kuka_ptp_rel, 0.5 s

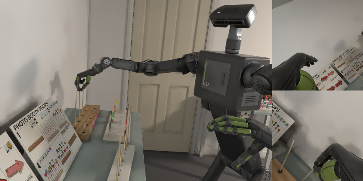R joints 48 65 -35 66 76 -47 -1, 596 -550 1010, 25 8 -97, 96 -15 23, 0, tips 16 44 122, 16 60 127, 4 51 122, -10 40 66, -22 38 59. L joints -28 73 30 90 162 -54 -87, 446 422 1107, 55 -56 -62, -43 44 -79, 96, tips 15 12 123, 21 -106 124, 4 -106 125, -13 -107 122, -28 -104 102. Torso joints 470. Base. Camera 902 817 1371, -43 -87 -24, -90 42 8

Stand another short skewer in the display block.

R: GRIP(5.7)
R: SET_thumb({thumb_x -0.9, thumb_y -5.6, thumb_z 1.2})
R: SET_index({index_x -0.1, index_y 1.2, index_z -0.1})
